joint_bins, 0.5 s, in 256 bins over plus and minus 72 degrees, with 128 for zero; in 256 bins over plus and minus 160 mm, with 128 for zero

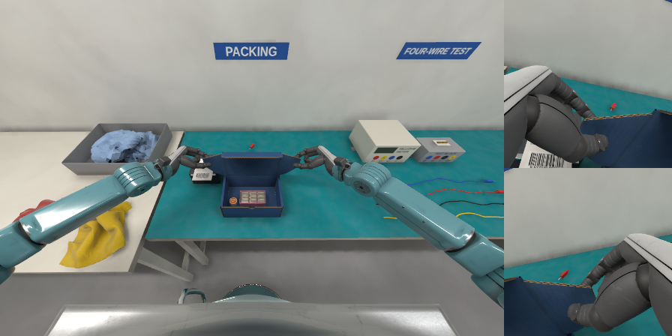R joints 26 49 -38 109 41 -28 80, 527 -159 176, 22 82 -53, 97 -25 0, 11, tips 15 28 124, 15 65 125, 7 43 75. L joints 35 54 -51 109 31 -24 97, 528 158 176, 22 -82 -53, -96 -26 0, 10, tips 15 -29 124, 16 -64 125, 6 -43 74. Torso joints 344. Base. Head 0 50. Camera 132 0 615, 64 0 -77, 0 -100 0

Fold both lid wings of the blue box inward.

128 128 128 128 128 128 128 5 128 134 128 128 122 128 128 128 128 128 128 128 128 128 128 128 6 128 122 128 128 132 128 128 128 128 128 128 128 128 128 128
